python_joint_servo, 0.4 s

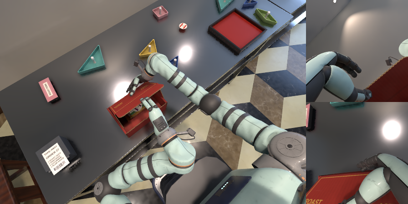R joints 57 12 -7 58 90 -105 107, 592 -31 125, -27 90 -33, 61 -11 -79, 81, tips 14 -6 103, 18 89 104, 3 90 105. L joints 62 18 -56 131 28 -136 115, 427 -20 299, 79 -11 -60, -61 0 -80, 38, tips 13 -14 104, 18 -65 105, 3 -65 105. Torso joints 366. Base. Camera 255 93 826, 30 -24 -92, -63 -77 -1
right.servo_j([0.988, 0.216, -0.120, 1.019, 1.570, -1.825, 1.868])
right.gripper.move(0.081)
right.move_thumb(0.014, -0.006, 0.103)
right.move_index(0.018, 0.089, 0.104)
right.move_middle(0.003, 0.090, 0.105)
left.servo_j([1.077, 0.316, -0.977, 2.288, 0.482, -2.366, 2.010])
left.gripper.move(0.038)
left.move_thumb(0.013, -0.014, 0.104)
left.move_index(0.018, -0.065, 0.105)
left.move_middle(0.003, -0.065, 0.105)
torso.move(0.366)
base.move(0.000, 0.000, 0.000)

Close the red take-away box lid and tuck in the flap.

right.servo_j([0.987, 0.216, -0.120, 1.021, 1.569, -1.824, 1.867])
right.move_thumb(0.010, -0.004, 0.103)
right.move_index(0.018, 0.088, 0.105)
right.move_middle(0.003, 0.089, 0.105)
left.servo_j([1.081, 0.332, -0.965, 2.267, 0.495, -2.330, 2.004])
left.gripper.move(0.027)
left.move_thumb(0.013, -0.020, 0.104)
left.move_index(0.018, -0.060, 0.105)
left.move_middle(0.003, -0.060, 0.105)
